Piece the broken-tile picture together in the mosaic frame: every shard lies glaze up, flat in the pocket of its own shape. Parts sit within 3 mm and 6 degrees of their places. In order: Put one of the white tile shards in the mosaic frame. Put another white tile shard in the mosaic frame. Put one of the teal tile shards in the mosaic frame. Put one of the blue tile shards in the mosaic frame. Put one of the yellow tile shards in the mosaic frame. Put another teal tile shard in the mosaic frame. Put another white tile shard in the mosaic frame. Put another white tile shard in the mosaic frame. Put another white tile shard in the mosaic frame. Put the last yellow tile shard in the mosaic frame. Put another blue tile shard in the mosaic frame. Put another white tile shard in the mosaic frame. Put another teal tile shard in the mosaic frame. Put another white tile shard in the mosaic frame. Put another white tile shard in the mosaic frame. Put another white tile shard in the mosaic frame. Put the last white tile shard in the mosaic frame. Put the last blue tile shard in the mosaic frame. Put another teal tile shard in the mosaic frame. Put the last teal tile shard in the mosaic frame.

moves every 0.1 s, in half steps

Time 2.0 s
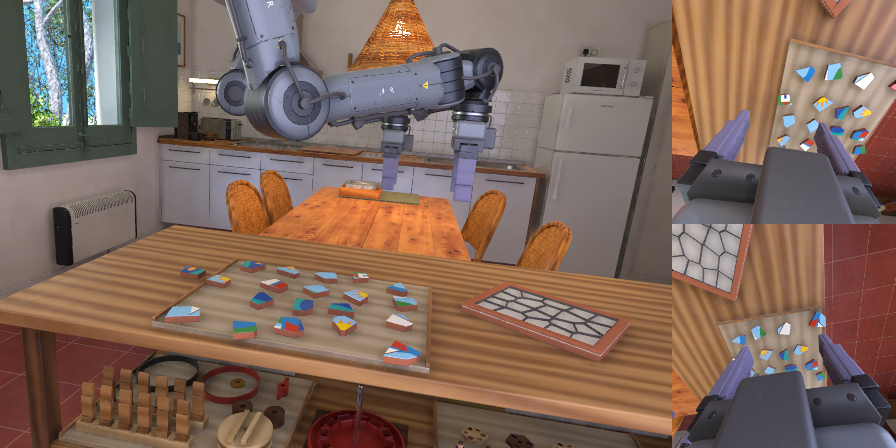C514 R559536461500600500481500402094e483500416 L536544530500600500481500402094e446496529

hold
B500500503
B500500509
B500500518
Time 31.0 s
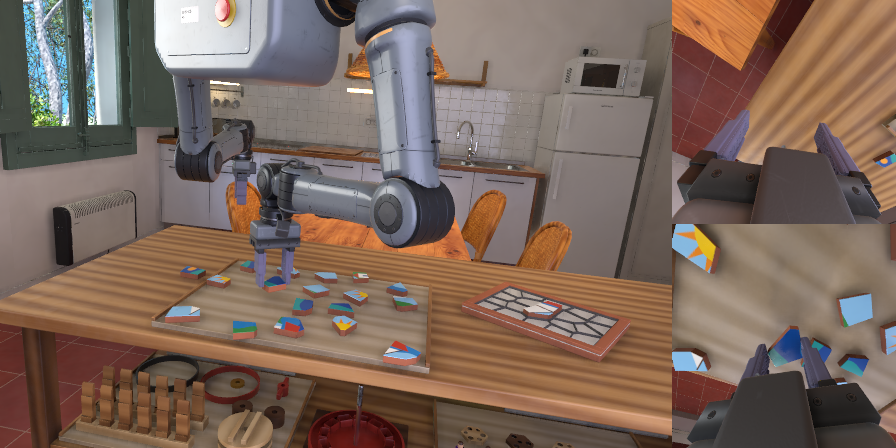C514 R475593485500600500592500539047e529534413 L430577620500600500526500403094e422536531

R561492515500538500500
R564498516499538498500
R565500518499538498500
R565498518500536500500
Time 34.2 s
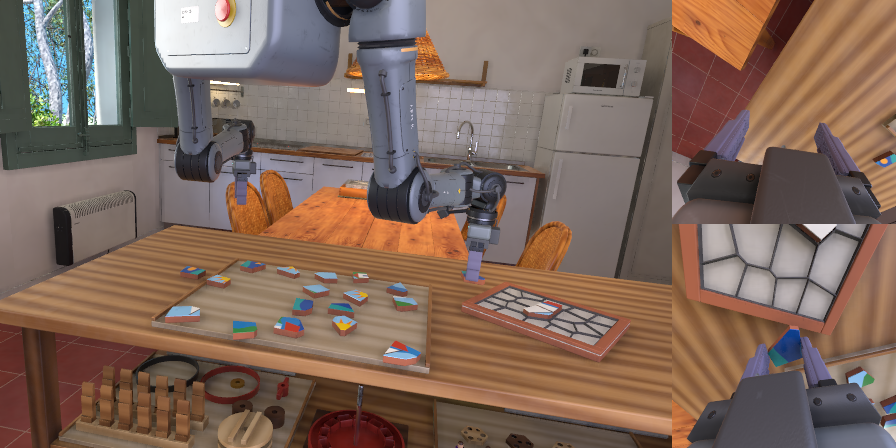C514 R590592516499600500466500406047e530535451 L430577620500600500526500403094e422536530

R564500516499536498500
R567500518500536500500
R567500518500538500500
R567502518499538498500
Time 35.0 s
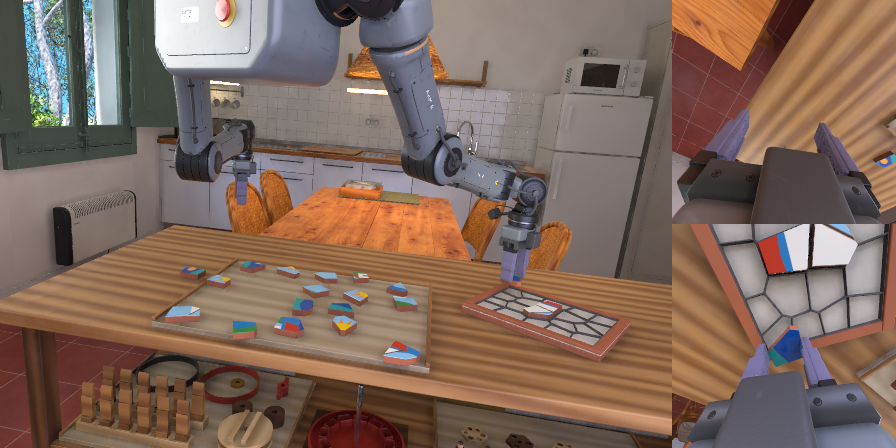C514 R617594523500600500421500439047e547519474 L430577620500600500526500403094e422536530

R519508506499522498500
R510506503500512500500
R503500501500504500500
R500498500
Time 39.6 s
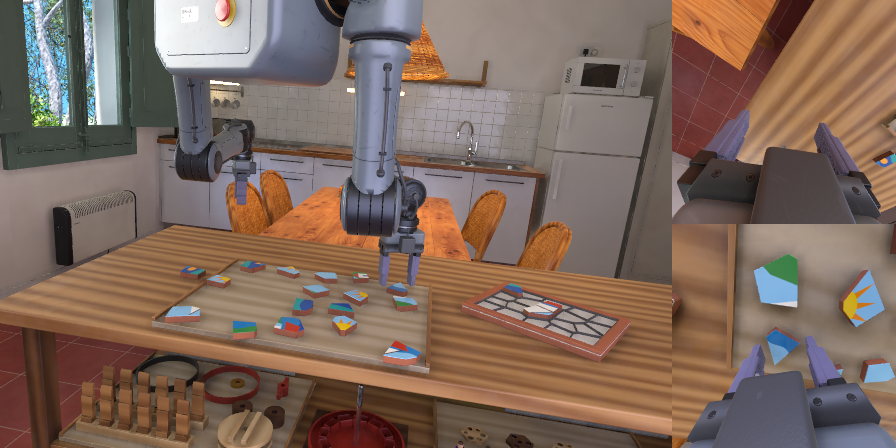C514 R544600513500600500402500480060e516538437 L430577620500600500526500403094e422536530

R500518500
R500510500
R500504500
hold
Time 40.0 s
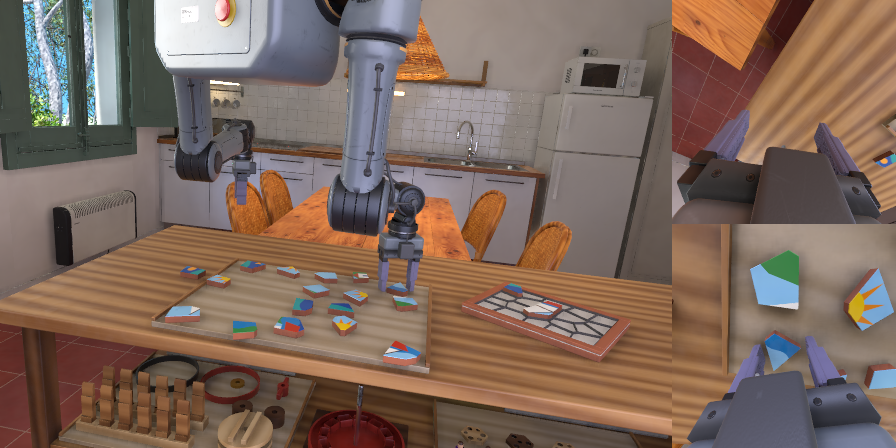C514 R544602513500600500402500479060e512538438 L430577620500600500526500403094e422536530

hold
R502500499500500500482
hold
R500500500
hold
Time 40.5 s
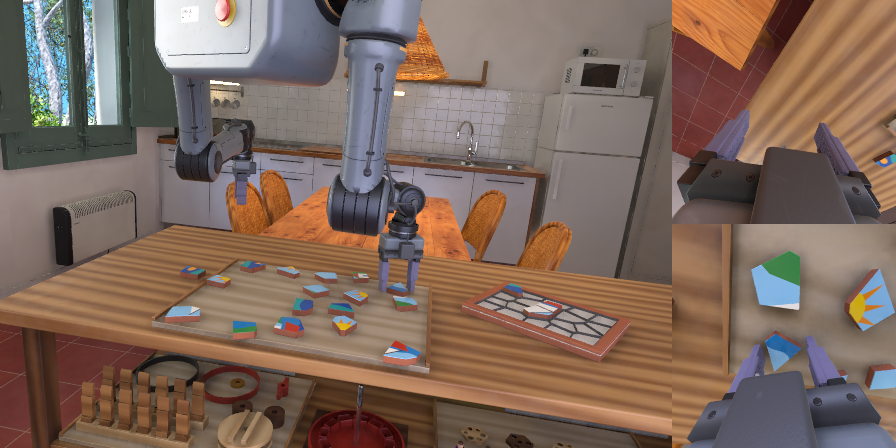C514 R544602513500600500402500479060e512538438 L430577620500600500526500403094e422536530

hold
hold
R500498500
R500486500
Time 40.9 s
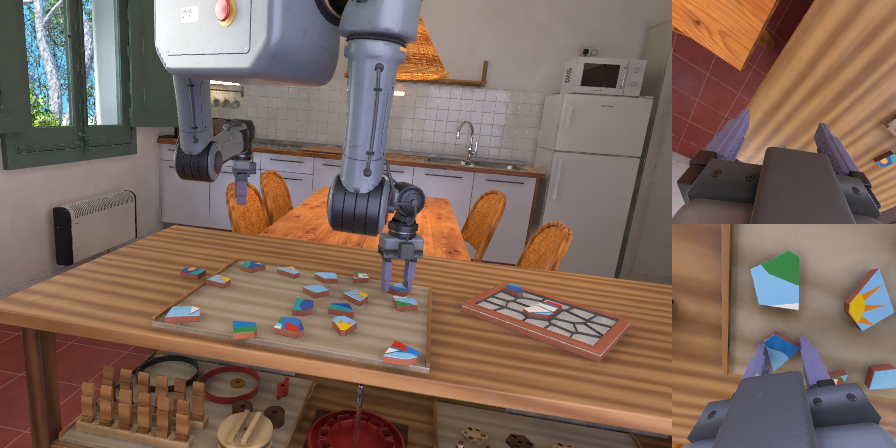C514 R544602513500600500402500479044e512538438 L430577620500600500526500403094e422536530

R503474501500498500496
R506466500500490500500
R511466496500482500500
R521470492500474500500
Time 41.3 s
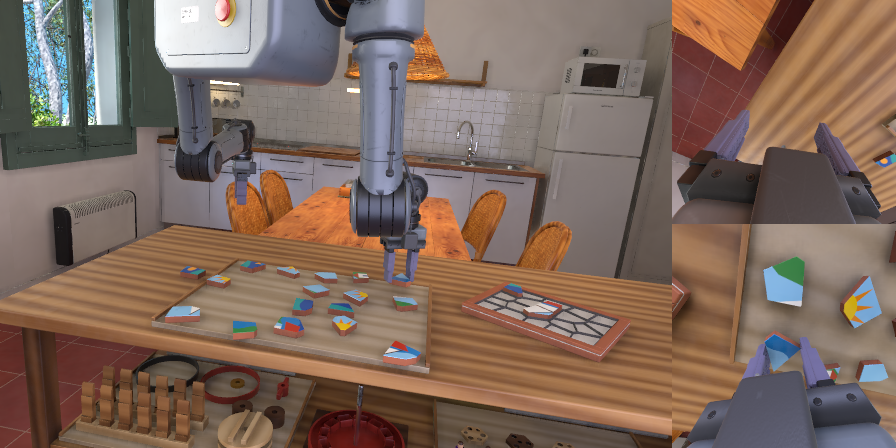C514 R545596512500600500404500472044e522538434 L430577620500600500526500403094e422536531

R528478489500466500500
R537486486500462500500
R543492484500462500500
R547496484500462500500
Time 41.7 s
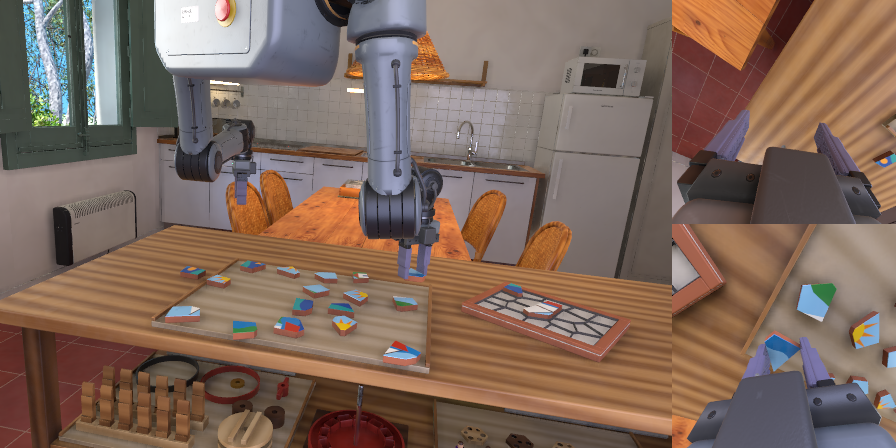C514 R553592509500600500415500447044e524537431 L430577620500600500526500403094e422536531

R548500486500462500500
R547500484500464500500
R546500485500464500500
R546500485500462500500
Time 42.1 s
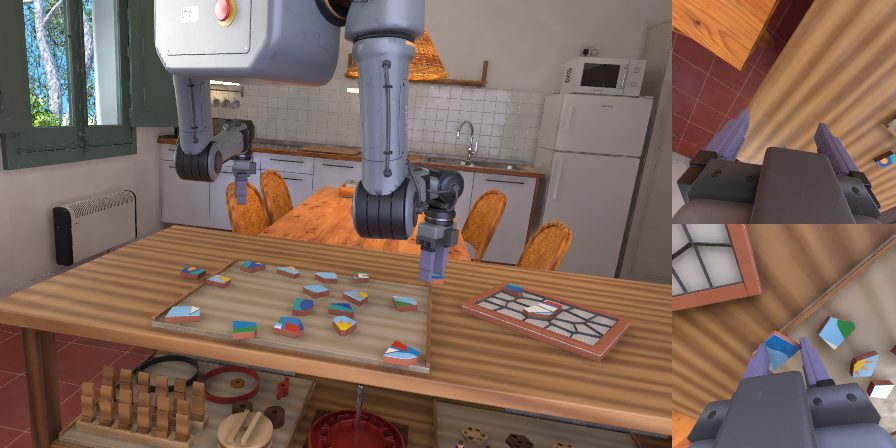C514 R564592506500600500434500425044e522538432 L430577620500600500526500403094e422536530

R547500484500462500500
R547500482499462498500
R547500484499462498500
R547500484500462500500
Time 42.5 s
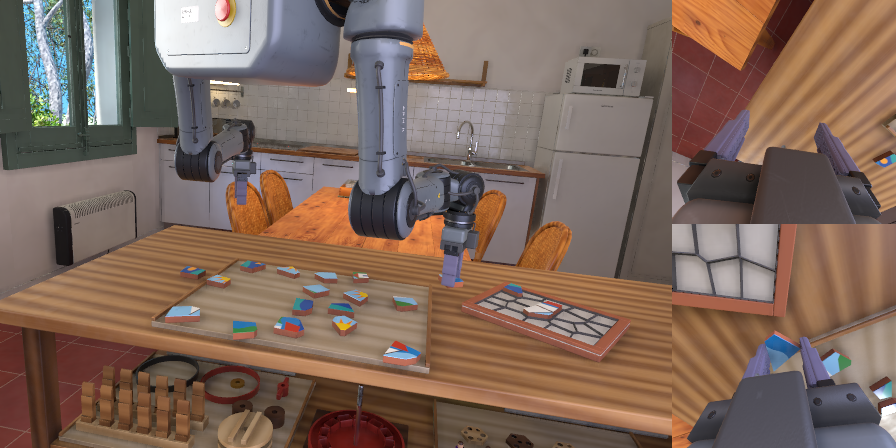C514 R574592502500600500459500409044e522538433 L430577620500600500526500403094e422536530

R546500485500462500500
R546500485500462500500
R547500484500462500500
R547498484500464500500
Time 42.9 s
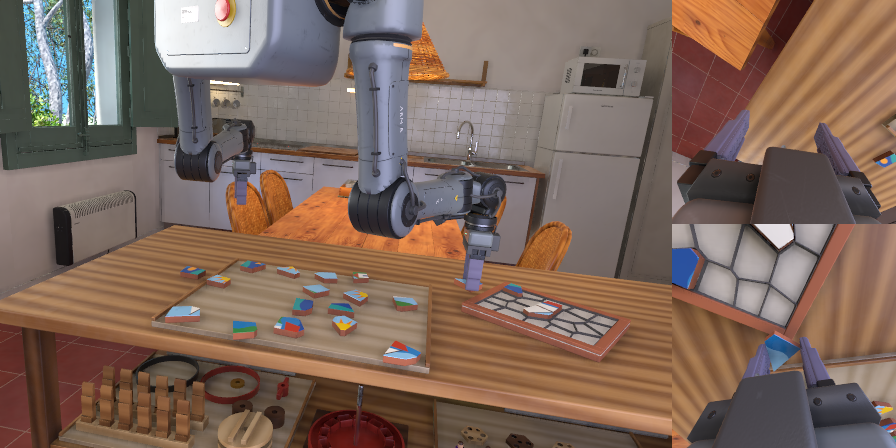C514 R583592499500600500484500401044e522538436 L430577620500600500526500403094e422536530

R547500484500464500500
R547500484502462499500
R547498484501462497500
R546498485499462498500
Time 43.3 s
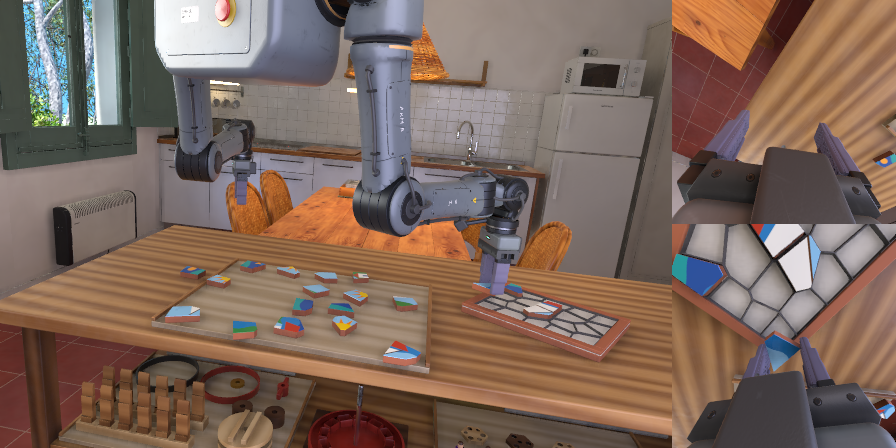C514 R595592496500600500516500401044e525537439 L430577620500600500526500403094e422536530

R547500484500462500500
R547500484500462500500
R546500485500464500500
R547500484500464500500
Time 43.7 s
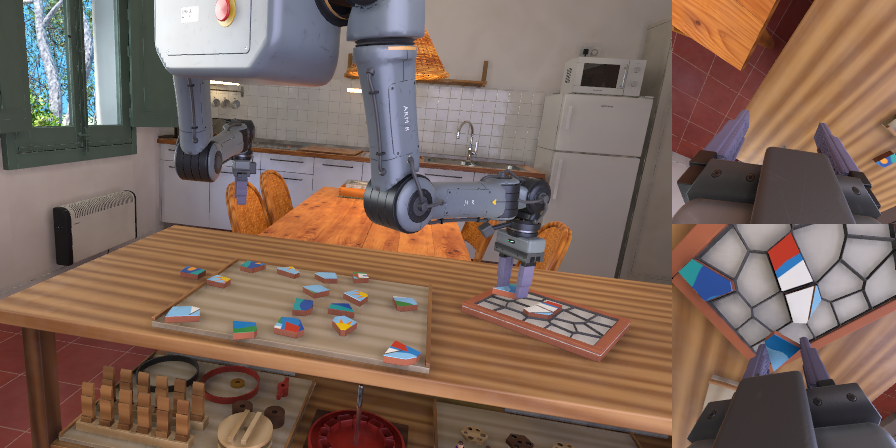C514 R605592492500600500544500410044e530536443 L430577620500600500526500403094e422536530

R547498484500462500500
R547498484499462498500
R547500482499462498500
R547500484500462500500
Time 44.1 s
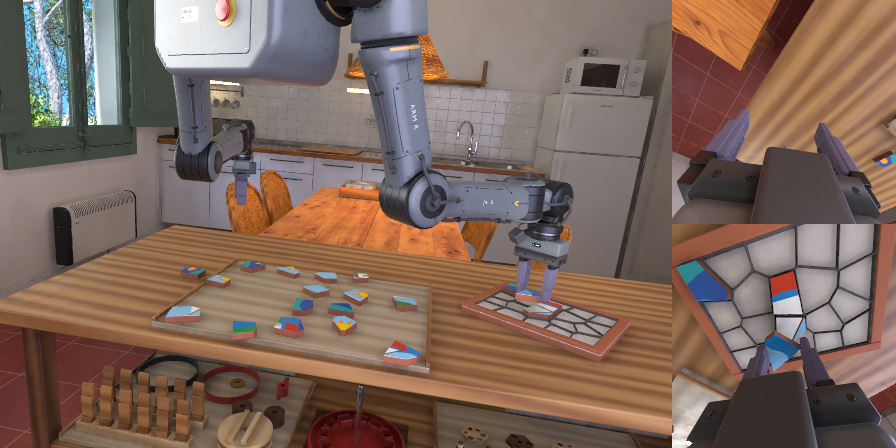C514 R616592489500600500568500427044e536534445 L430577620500600500526500403094e422536530

R547500484500464500500
R547498484500464500500
R546498485500462500500
R547500484500462500500
